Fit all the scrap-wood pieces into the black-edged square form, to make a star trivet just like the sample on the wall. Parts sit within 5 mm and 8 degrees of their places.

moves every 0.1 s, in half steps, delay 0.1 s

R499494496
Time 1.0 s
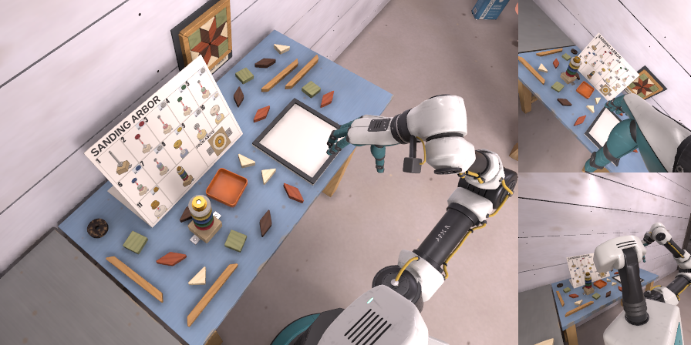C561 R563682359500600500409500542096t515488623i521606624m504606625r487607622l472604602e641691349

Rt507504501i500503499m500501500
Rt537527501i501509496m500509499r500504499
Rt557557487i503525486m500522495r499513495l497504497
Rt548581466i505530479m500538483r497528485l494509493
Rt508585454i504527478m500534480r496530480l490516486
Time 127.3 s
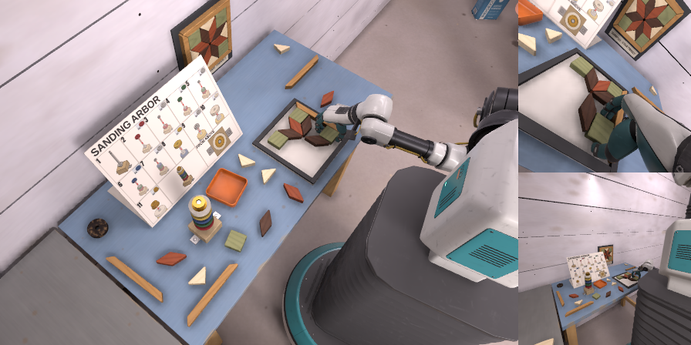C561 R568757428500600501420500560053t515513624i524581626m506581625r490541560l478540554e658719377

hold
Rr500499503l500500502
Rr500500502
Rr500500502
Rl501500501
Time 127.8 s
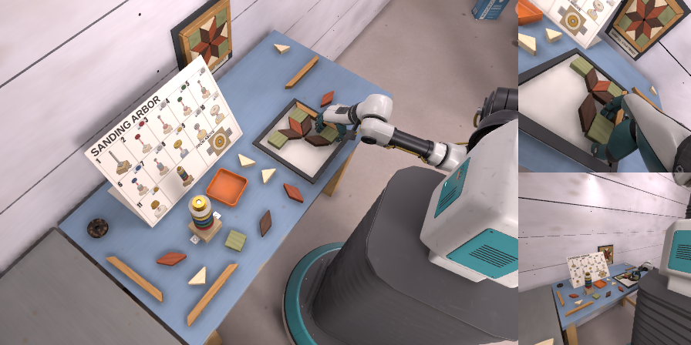C561 R568757428500600501420500560054t515512624i524581626m506581625r490540566l478540557e658719377

Rl501500501
R499490498
R497478499l500499501
R494462502500498500500t500503500i500499500m500499500l500499501
R490450509500496500500t500506500i499497500m500497500r500500498l500500499
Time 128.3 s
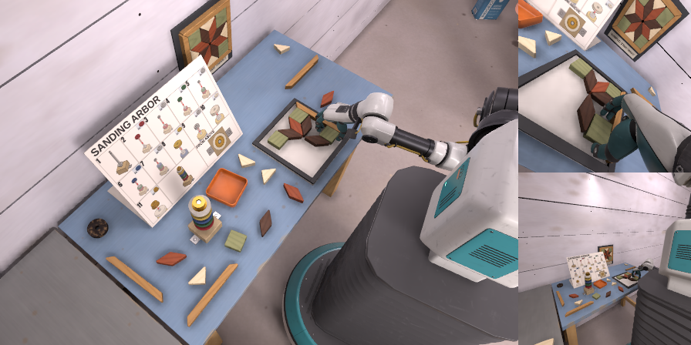C561 R568753428500600501420500559053t515513624i524581626m506581625r490540566l478539559e659718379

R485454526499488498500t500502500i500499500m500499500r500499500l501500501
R479472547499480498500t500505500i500496500m500497500r500500498l501500499
R480490563500476500500t500502500i500498500m500499500r500500501l500500501
R488498573500474500500t500506499i500497499m500497499r500501499l500500499
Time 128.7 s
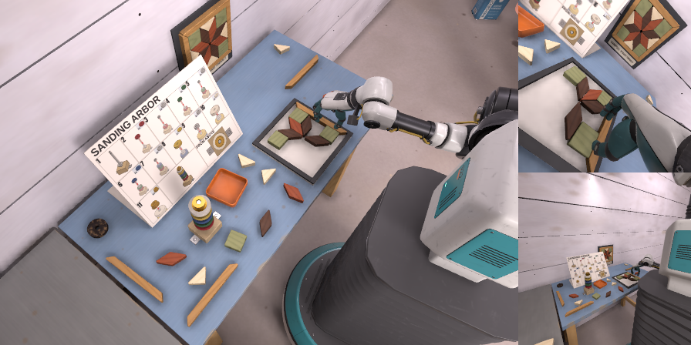C561 R565747436501600501413500550045t515518625i524577626m506578625r490540565l479539558e660712396

R498498578500476500500t500498500i500501500m500500501r500500501l500500501
R507496582500478500500i500501500m500500501r500500501
R514500582498480501500m500501500
R519504580500482500500
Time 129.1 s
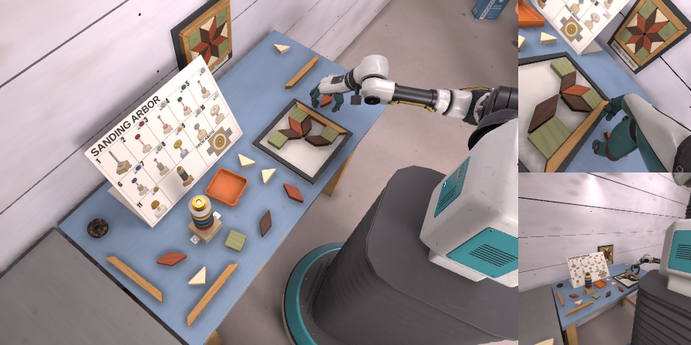C561 R566748453501600500406501535046t515517624i524578625m506578626r490540566l479539559e663696415

R521506571501486502500
R518508557501488502500
R513510540501492502500
R507512523
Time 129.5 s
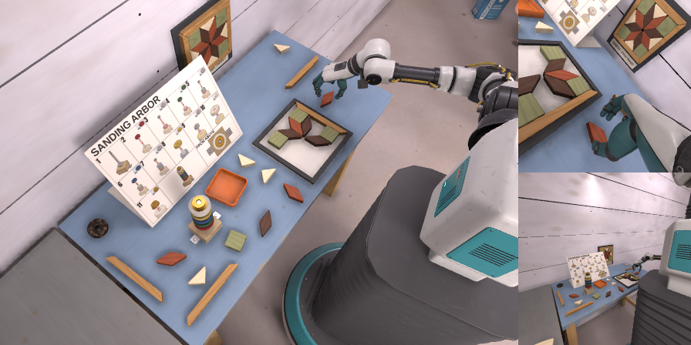C561 R570750465500600500404500527046t515516625i524578625m506578625r490540566l479539559e663689421

R503508510502498499500
hold
R500498500
hold
hold
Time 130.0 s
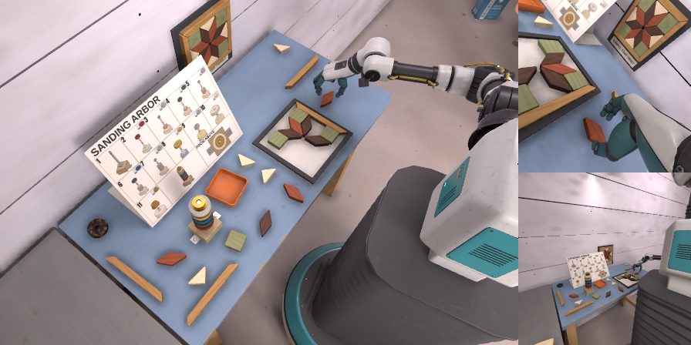C561 R571751467500600501403500526046t515516625i524578625m506578625r490540566l479539559e662690421

R499498498
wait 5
R501496496
hold
hold
hold
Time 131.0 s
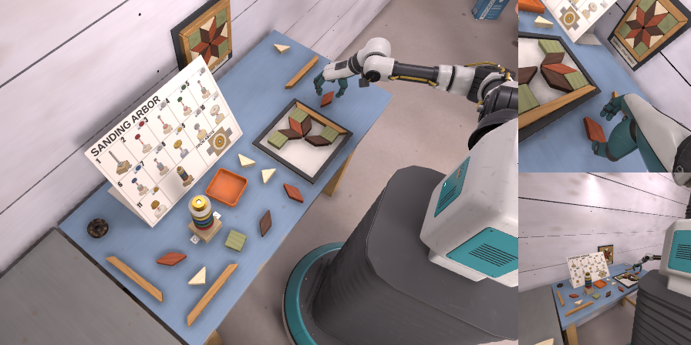C561 R571751466500600501403500526046t515516625i524578625m506578625r490540566l479539559e663689421

R498508501
R499520503500498500500t500503500i500496500m500496500
R500530500t500505499i500498500m500498500r500500499
R499528498t500505500i500496500m500496500r500500501
R499522498t500504500i500495500m500496500r500500501
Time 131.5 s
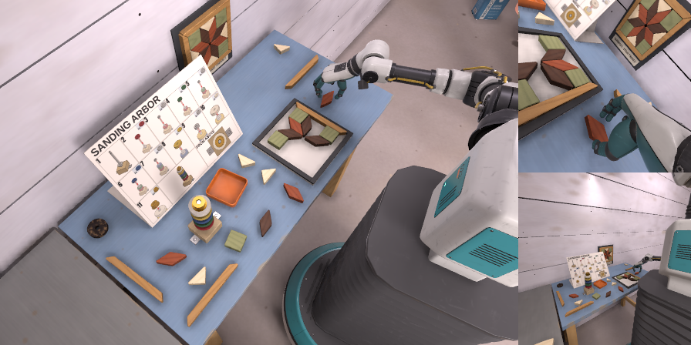C561 R571756467500600500403500525040t515520624i524575625m506576625r490540566l479539559e660694418

R499512498t500503500m500496500
R499504498t500499500i500499500m500500501
Rt500504500i500498500m500498500r500500498l500500499
Rt500506499r500500497l500500497
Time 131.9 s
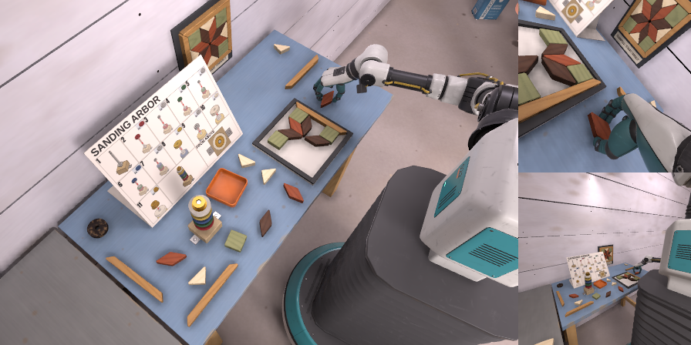C561 R571759467500600501403500525035t515522624i524571625m506572625r490540567l479539559e659696417

Ri500497499m500497499r500500497
Rt500505499i499496499m500497499r500500497l501501498
Rr500500497l501501498
Rr500500497l500501498
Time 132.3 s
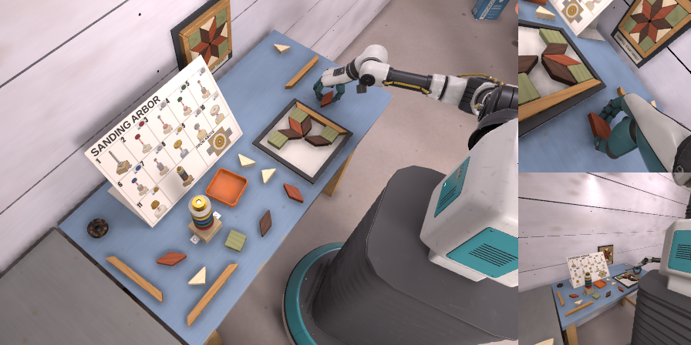C561 R571759467500600501403500525031t515524624i524570625m506571625r490540563l479540556e659696417

Ri500497500r500501498l500500498
Rr500501498
hold
hold
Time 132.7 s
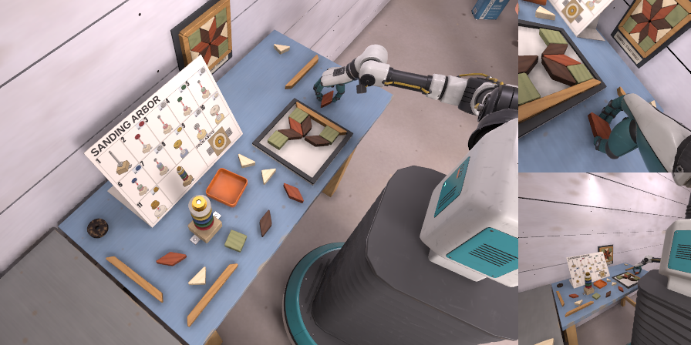C561 R571759467500600501403500525031t515524624i524570626m506571625r490541560l479540554e659696417

R499484498
R497470499
R492454496500502500500
R487446492
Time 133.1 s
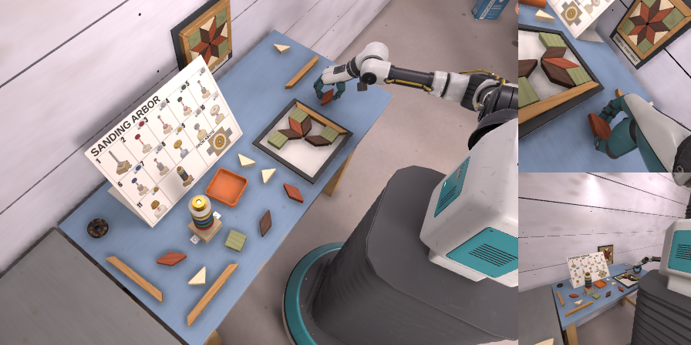C561 R570754467500600501403500525031t515524624i524570626m506571625r490541559l479540554e661693419

R467446483500508500500
R446454475500512500500
R434470465500516500500
R436484458500516500500
